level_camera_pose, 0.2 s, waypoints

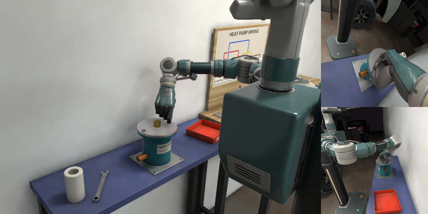R 45 479 1022, 1 100 0, -12 0 -99, 4, tips 19 33 106, 18 59 108, 7 45 63, -10 41 56, -22 41 51. Camera 1407, 1 38 93, 100 -2 0
R511620505501600500488500401004t500500500i500500500m500500500r500500500l500500500

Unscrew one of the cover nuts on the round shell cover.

R512619506501600500420501440011t499496501i499507499m500498507r500500503l501500502
